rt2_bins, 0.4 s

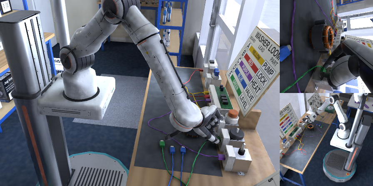R 677 -132 903, 68 4 -73, -2 100 3, 6, tips 21 48 176, 22 85 178, 10 65 89, -14 61 79, -32 59 72. Base. Camera 433 -894 1555, -9 85 -52, 99 12 3

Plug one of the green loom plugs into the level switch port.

0 128 129 128 128 128 128 228 128 122 128 127 135 128 128 127 130 128 128 130 128 127 130 128 128 128
